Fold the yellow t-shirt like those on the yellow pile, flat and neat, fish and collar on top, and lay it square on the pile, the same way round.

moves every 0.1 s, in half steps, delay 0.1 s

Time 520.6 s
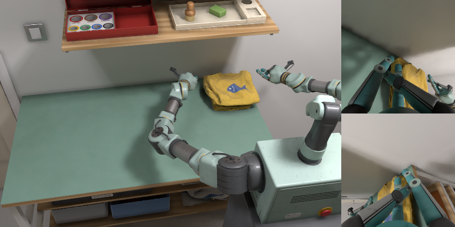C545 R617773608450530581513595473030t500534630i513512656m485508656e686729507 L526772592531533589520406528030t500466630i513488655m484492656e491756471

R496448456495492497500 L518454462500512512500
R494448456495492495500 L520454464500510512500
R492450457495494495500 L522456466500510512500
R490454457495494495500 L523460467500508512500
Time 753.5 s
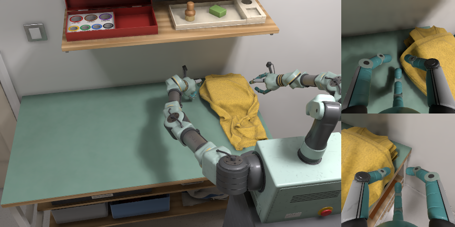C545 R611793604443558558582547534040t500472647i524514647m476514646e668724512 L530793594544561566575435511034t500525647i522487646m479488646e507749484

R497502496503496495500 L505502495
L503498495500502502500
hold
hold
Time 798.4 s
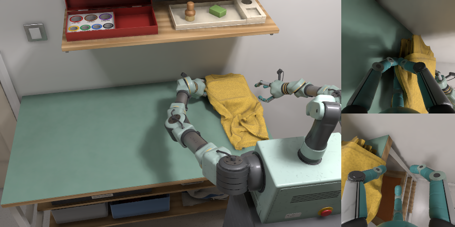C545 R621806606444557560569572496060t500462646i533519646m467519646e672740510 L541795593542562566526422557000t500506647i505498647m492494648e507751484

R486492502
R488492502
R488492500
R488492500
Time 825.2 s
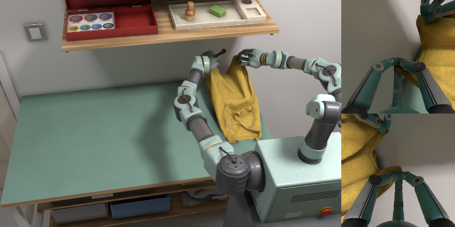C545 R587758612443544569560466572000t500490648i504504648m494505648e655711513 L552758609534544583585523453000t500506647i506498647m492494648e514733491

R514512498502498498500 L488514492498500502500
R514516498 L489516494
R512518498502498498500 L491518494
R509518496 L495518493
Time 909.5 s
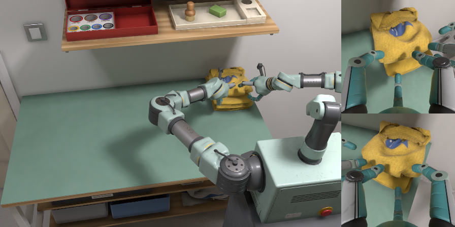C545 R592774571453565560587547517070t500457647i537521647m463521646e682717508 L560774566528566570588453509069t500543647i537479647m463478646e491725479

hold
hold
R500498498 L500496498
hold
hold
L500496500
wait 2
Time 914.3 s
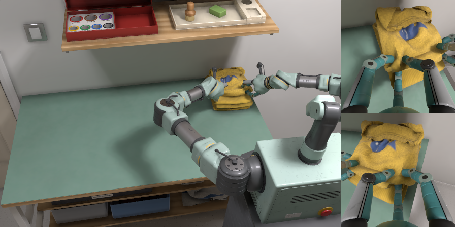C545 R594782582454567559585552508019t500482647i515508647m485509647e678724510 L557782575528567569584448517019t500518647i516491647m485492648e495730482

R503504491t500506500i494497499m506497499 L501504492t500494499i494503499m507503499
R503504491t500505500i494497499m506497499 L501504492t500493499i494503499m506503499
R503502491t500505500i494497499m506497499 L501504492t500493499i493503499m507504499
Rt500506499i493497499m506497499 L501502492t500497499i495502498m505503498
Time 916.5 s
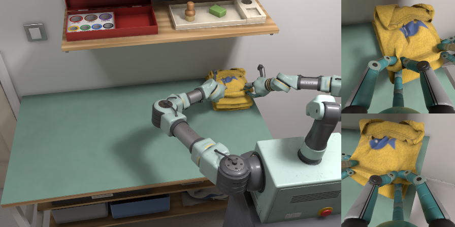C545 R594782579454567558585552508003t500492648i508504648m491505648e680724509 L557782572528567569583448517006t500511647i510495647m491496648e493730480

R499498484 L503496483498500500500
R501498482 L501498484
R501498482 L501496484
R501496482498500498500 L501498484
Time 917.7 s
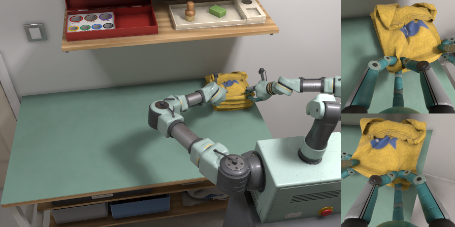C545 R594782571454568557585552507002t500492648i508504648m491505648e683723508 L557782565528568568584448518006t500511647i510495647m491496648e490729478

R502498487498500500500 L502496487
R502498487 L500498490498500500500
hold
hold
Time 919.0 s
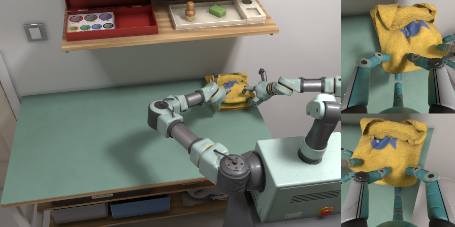C545 R594782569454569556585552506046t500469646i527515646m473515646e684723508 L557782564528569567583448519048t500533647i527484646m473485646e490729478

R499492496 L501492496
R501492492t500501500 L503492493i499501500
R501492492 L503492491
R500492490 L503492491
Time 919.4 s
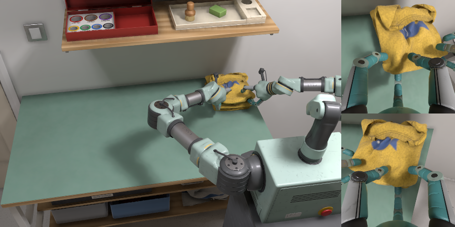C545 R594781569454569556585552506051t500466647i529517646m471517646e684722508 L558781563528569567583448519051t500533647i529483646m471483646e490728478

R500492490 L503490491
R501492492 L503490491
R501492492 L503492491
R501490492 L503492491
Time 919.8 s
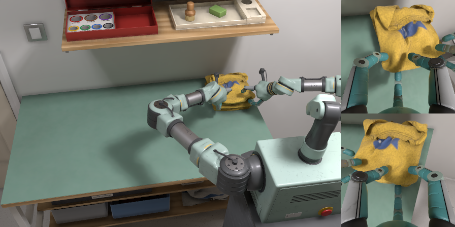C545 R594780568454569556585552506051t500467647i529517646m471517646e684722508 L558780562528569567583448519051t500533647i529484646m471483646e489728477

R500490490 L502492489
R502492487 L502492489
R502496487 L502496487
R503498485 L501498486
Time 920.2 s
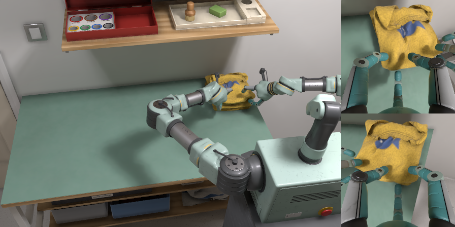C545 R594779566454569556585552506051t500467647i529517646m471517646e685721508 L558779561528569567583448519051t500533647i529484646m471483646e489727477

R503498485 L501498486
R502492487 L502492487
R503484491498500500500 L500484490
R501476494498502502500 L501476492500498498500
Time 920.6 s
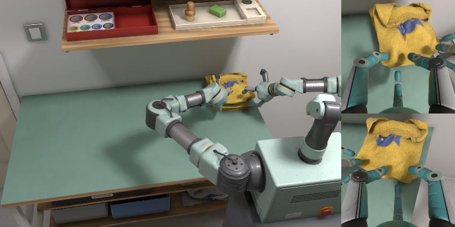C545 R595779565454569556585552506051t500467647i529517646m471517646e686721507 L558779559528569567583448519051t500533647i529484646m471483646e488727476

R503472493 L501472492
R503468493499504504500 L501470494499496496500
R503466495499506504500 L499466496501496496500
R501464496499506506500 L499464496501494494500
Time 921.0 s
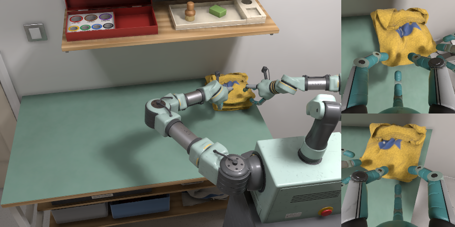C545 R595774564454568556584554504051t500467647i529517646m471517646e687719507 L558775558528569567582447520051t500533647i529484646m471483646e487725476

R502464500499508506500 L498464498501492492500e498482500
R501462508497508509500e498486500 L499462504500490490500e501484504
R501462516498510511500e496488501 L499462514502490489500
R499460527499512514500e498492500 L498460525504488487500
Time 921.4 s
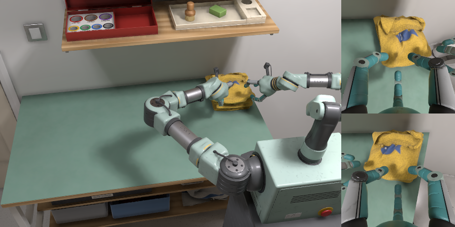C545 R595768565454567558582557500051t500467647i529517646m471517646e688717506 L558769559528567569578443524051t500533647i529484646m471483646e486723475

R500468533499514516500 L497466531503488485500
R498474537499512516500 L496472535503486483500
R498484537499512514500 L494480536503488483500
R498490537499510514500 L494490536503488485500
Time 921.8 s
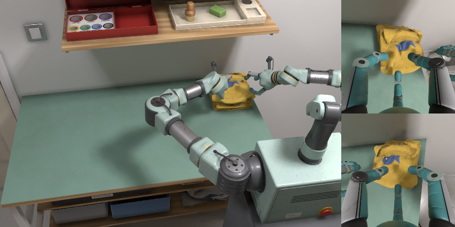C545 R595763571452563561576564493051t500467647i529517646m471517646e687716507 L557763565529564572571436529051t500533647i529484646m471483646e487722476

R498496537499510514500 L496494535504490487500
R497498537498510513500 L498498535504492487500
R496500535498508513500 L496498533502492489500
R498498533500508510500 L494498534502492489500
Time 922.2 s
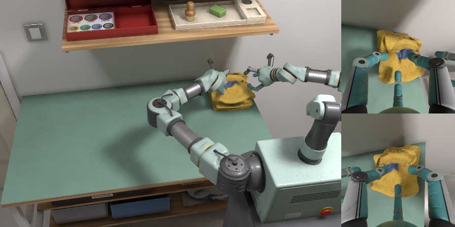C545 R594763578451560563570570488051t500467647i529517646m471517646e686719507 L557763571530560574564430531051t500533647i529484646m471483646e489725478

R499500531500506510500 L493500532503492491500
R499500529499506508500 L497502529503494491500
R497502527499506508500 L497500527503496491500
R496502523499504506500 L498500523503496493500
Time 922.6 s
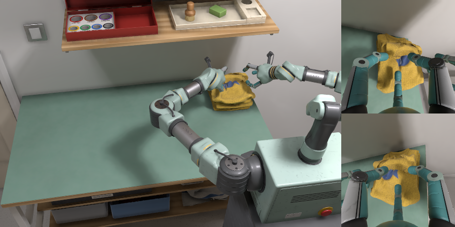C545 R594763584450558564566574485051t500467647i529517646m471517646e684722508 L556763577529558576558426533051t500533647i529484646m471483646e491728479

R497502519499504506500 L497500517501496494500
L500498510
hold
hold
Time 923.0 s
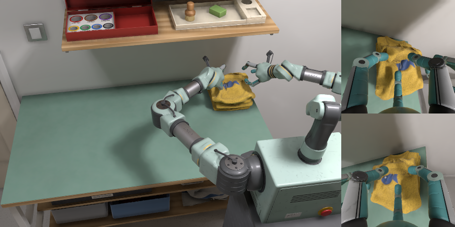C545 R594764587449557565563576483051t500467647i529517646m471517646e682724509 L555763581530556577555424534051t500533647i529484646m471483646e493730480

hold
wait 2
R502504500499496492500t500505500i496498500m503498500 L510504500497504507500t500495500i496502500m503502500
R502510500496490487500 L523510502492508512500
R502514502493488483500t500505500i496498500m503498500 L531514505488512514500t500495500m503502500
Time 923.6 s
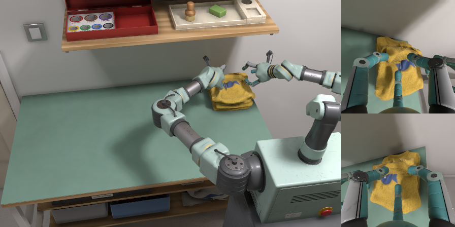C545 R594764587450558564565574483047t500470647i527516646m472516646e681724509 L556764581530557576557425534046t500530647i527485646m472484646e493730481

R502514502493488483500t500503500i496498500m503498500 L531516505486512515500t500497500i496502500m503502500
R502516502493488483500i497498500m503498500 L528516507488512514500t500498500m503502500
R502514502493488485500i499499500m501500500e471484507 L525514506490512512500t500498500i499501500m501501500
R500516502494488487500t500505498i495497498m505497498 L523514506492512510500t500493498i492505497m508505497e541488525
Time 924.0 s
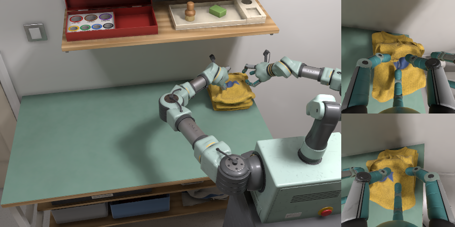C545 R594768588451566558573567485038t500474647i523514646m476514646e678721510 L561767582530565569565433535038t500526646i523487646m476486646e500726485

R500516502494490489500t500501500i499500500m502499500 L519514507492510510500t500498500i498501500m502501500
R500516502496492491500t500502499i497498499m503499499 L519514507493508507500t500502501i501499501m500500501
R500516502497492492500t500498501i502501501m499501501 L515514505493506507500t500504501
R500518502497494494500 L513514506495506505500i502499501
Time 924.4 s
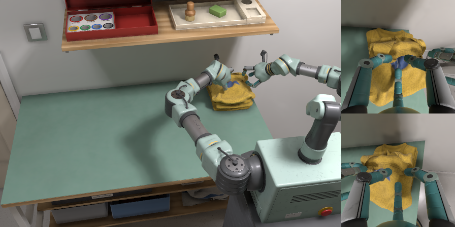C545 R594771589453571553578561488033t500476646i521512646m478512645e675719511 L565770584530570564571438534034t500525647i521488646m478488646e505724488

R501516504497496496500 L509514506
R498518502 L507516505
R499520504500500498500 L505518505
R499522504 L501516506500500500500
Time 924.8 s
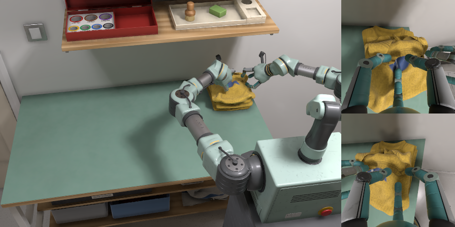C545 R594775590453572550580560489036t500475646i523513646m477513646e673720511 L566774585530572562573440534036t500526647i522487647m478487646e509725490

R499520508 L501516508
R500514510 L500512510
R498508511 L500508510
R498504511 L498502511
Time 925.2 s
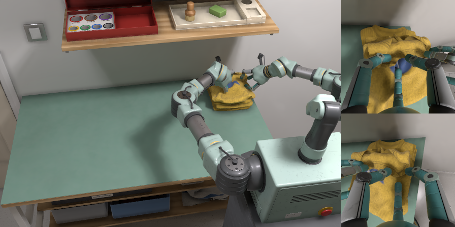C545 R594778592453573550580559489036t500475646i523513646m477513646e671723512 L567777587530572562573440534036t500526647i522487647m478487646e511727490

R496502511 L498500511
R496498511m500500501 L498498513
R496498513 L498498513
R496498513 L496498513
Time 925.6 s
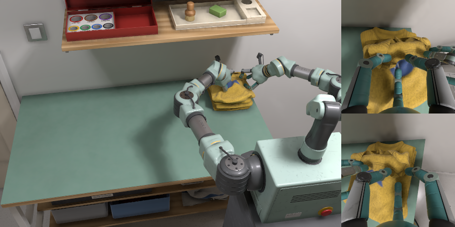C545 R594779594453573550580559489036t500475646i523513646m477513647e668725512 L566777590530572562573440534036t500526647i522487647m478487646e513728491

R494498513 L496498513
R494496511 L496496513
R494496509 L496494511
R495492507 L496492509
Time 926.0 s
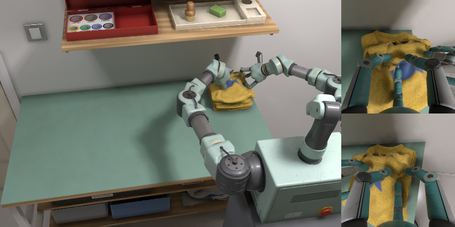C545 R593779597453573550580559489036t500475646i523513646m477513647e665725513 L566777593531572562573440534036t500526647i522487647m478487646e516729492

R493490507 L496490509
R493486507 L495488507
R493486507 L497486507
R494490503 L496490503
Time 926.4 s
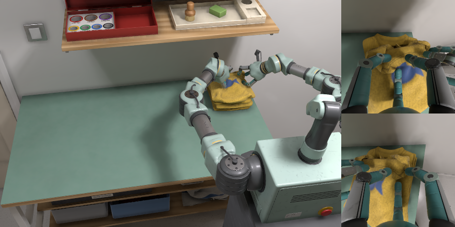C545 R592778599453573550580559489036t500475646i523513646m477513647e662726513 L565776595530572562573440534036t500526647i522487647m478487646e518728493

hold
hold
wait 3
L499496494
hold
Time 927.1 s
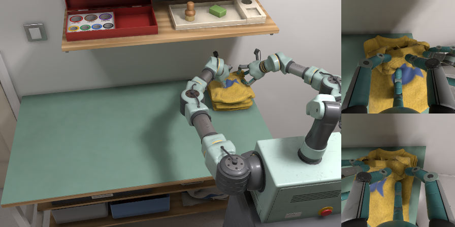C545 R591777600453573551580559489036t500475646i523513646m477513647e660725513 L564776596530572562573440534036t500526647i522487647m478487646e519728493

hold
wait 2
R498496500506498499500 L498494498507502503500
R496494503514496498500 L494492501511504506500
R493494505518496497500 L492492503516504509500
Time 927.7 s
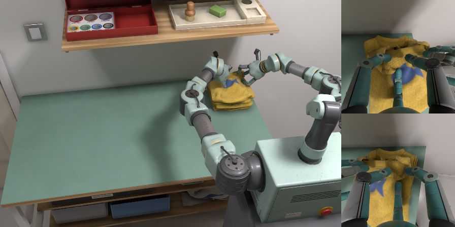C545 R591777600453572551580559489036t500475646i523513646m477513647e660725513 L564775596530572563573440533036t500526647i522487647m478487646e519728493

R493494505520496496500 L493490505516504509500
R493494507520496496500 L493490505518504509500
R494492509518496497500 L493490507516504507500
R494490509516498499500 L493490507516502507500
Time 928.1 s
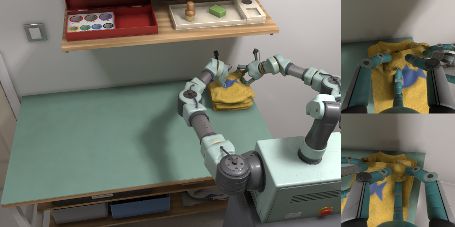C545 R590777602453567557581558498036t500474646i523513646m477513647e661726513 L563774597528567568577442526036t500526647i522487647m478487646e517728493

R493488507516498499500 L494488509515502505500
R495488507516498499500 L493488507513502506500
R495486507516498499500 L496488509513502506500
R494484509514500499500 L496488509513500506500
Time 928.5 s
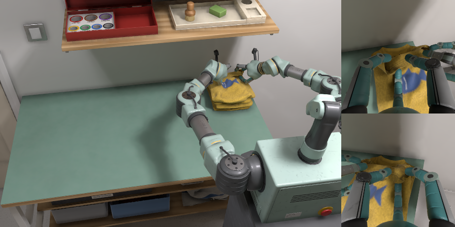C545 R589775605453562563582557505036t500474646i523513646m477513647e660727513 L561773600527562574580443519036t500526647i522487647m478487646e516729492

R494484509514500498500 L496490511513500506500
R494486509512500498500 L494492511513500504500
R496488509512500500500 L494492511511500504500
R494490509512500500500 L494496511511500504500
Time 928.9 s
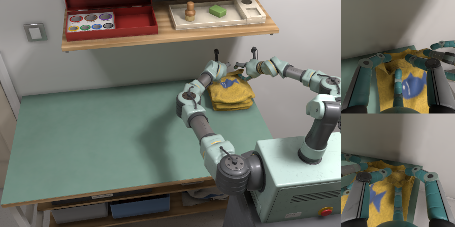C545 R588773608453557567582556509036t500474646i523513646m477513647e659727513 L560771602525557578581444515036t500526647i522487647m478487646e516730492

R496492511513502502500 L496496513511498502500
R494494511510502500500 L496500513511498502500
R496496511510502500500 L497498515511498502500
R496496511510502500500 L495498515511500502500
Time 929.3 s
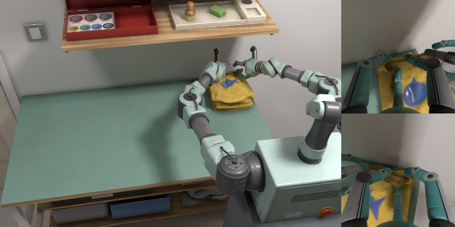C545 R587772610454552571582555513036t500474646i523513646m477513647e657728513 L559771605524553581582444512036t500526647i522487647m478487646e517732492

R496496511510502500500 L497500515511500502500
R496496511508502501500 L496500513509498503500
R496496513506502501500 L496502513507498503500
R496498513506502501500 L496500513506498501500
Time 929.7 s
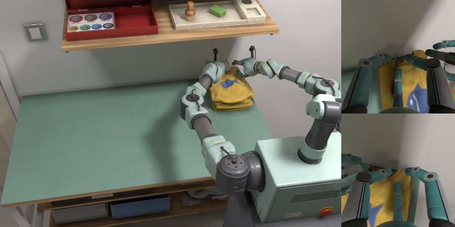C545 R586772614454549574582555515036t500474646i523513646m477513647e654730513 L558772609523549584583445509036t500526647i522487647m478487646e520734493

R496500511506502501500 L496502513506498501500
R496504509 L496504511
R496506509504502499500 L498506511504498501500
R494508509504502499500 L498508511504498501500
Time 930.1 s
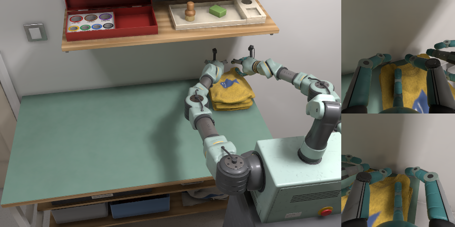C545 R585772617455546576582555516036t500474646i523513646m477513647e649732513 L557772613522546586583445508036t500526647i522487647m478487646e525735494

R496508509504502499500 L497508509
R498506502 L498504502502498502500
hold
L501496492
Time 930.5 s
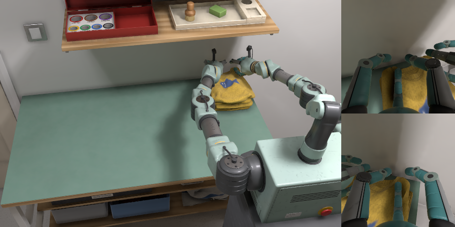C545 R584774620455545577583554516036t500474646i523513646m477513647e642735512 L557774616521545587584446508036t500526647i522487647m478487646e531737495

hold
hold
hold
hold
R502492489t500491500i507504500m493504499 L502492489t500508500i507496500m493496500
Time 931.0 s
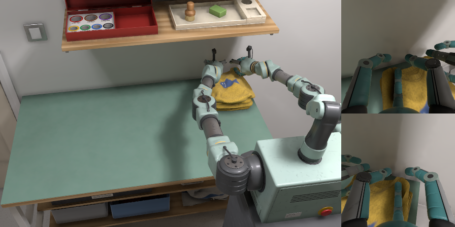C545 R584774621456545578583554516036t500474646i523513646m477513647e641735511 L557774616520544587584446508036t500526647i522487647m478487646e532737495

R502486489t500483500i514508500m486508499 L502486489t500517500i515491500m485491500
R504480489t500477500i520512500m480512500 L500480488t500523500i521488500m479488500
R506476489t500475500i523513500m477513500 L498476488t500525500i523487500m477487500
R506474489t500479500i520511500m480511500 L498474486t500521500i519489500m481489500
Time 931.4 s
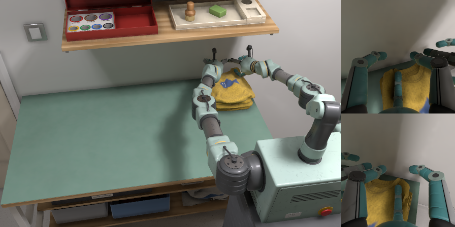C545 R584773621456545578583554516065t500458647i535520647m465520647e642735512 L557773616520544587584446508066t500542647i535480647m465480647e531736495

R506472487 L498474486498500500500i512493499m486491499
R505472485498500500500t500491499m492505499 L499472484t500509499m490494499
R505470483t500492499 L499470484498500498500t500508499m493496499
R507470481496498501500t500492499m499501500 L497470482496500499500t500508499m498499500
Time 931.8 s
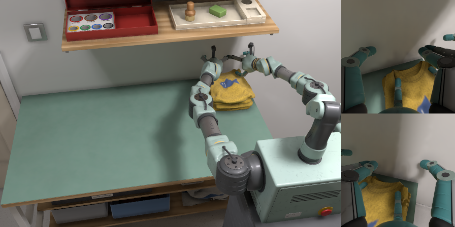C545 R585770621456545578583554516104t500442647i553531647m447530647e645732512 L556770615520545587584446509105t500558647i553469647m447469647e528734495

R508472476494498501500t500493499 L496472478495500497500t500507499m502501500
R513472469492500501500 L495472470493500495500t500506499
R518472462489502504500 L489470461490500492500
R524472455487502506500 L485470452488498488500
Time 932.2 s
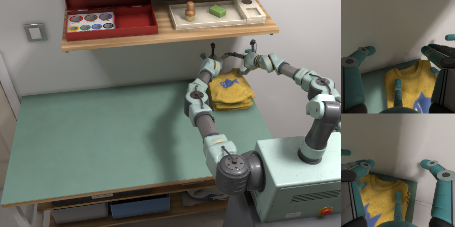C545 R587765618455547576582555514111t500435646i554531647m445532646e650728513 L555765613521547586583445510112t500565646i554469646m444468646e523730494

R527472448483502509500t500501501 L482472444485498486500t500498500
R529476444482502511500t500503501 L483474438485496484500t500496501
R528476442480504512500t500504501 L482476436483496483500t500496501
R528478442478506512500e554470492 L480478436483496483500
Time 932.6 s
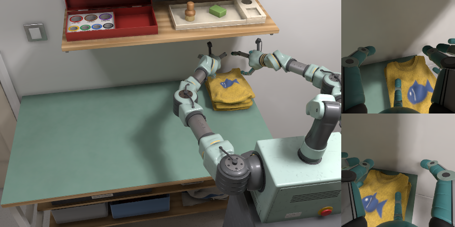C545 R591761611454551572579560508112t500434646i554531647m445532647e662722513 L552761605523552582578440516112t500565646i554469646m445468646e511726491

R528478442478506512500 L481480438483494483500
R527482444480506512500 L483482440483494483500
R525484447480506512500 L485484442485494482500
R525484449481506509500 L486484446485492482500
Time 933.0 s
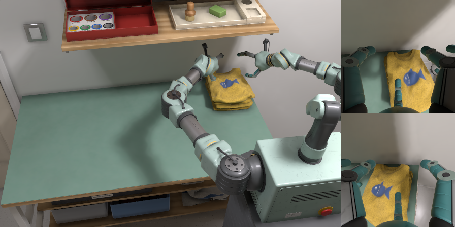C545 R596758602452557567575566497110t500437647i554531647m445532647e673716511 L548758595526557578571434525111t500563647i554469646m445468646e501722486

R524484451479508510500 L486484446485492484500
R524486451481508509500 L487484448485492484500
R522488451482508511500 L488486445485492484500
R522488453482508511500 L488488447485490484500
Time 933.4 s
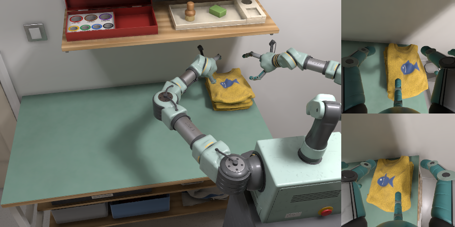C545 R600756593452561563570570486110t500437647i554531647m445532647e681714509 L546756585528561574563430534111t500563647i554469646m445468646e493720481

R520488454481510509500 L491488451485490486500
R519490458483510509500 L490490455485490486500
R519492460483510509500 L492492457487492486500
R518494462485508509500 L491494459488492488500
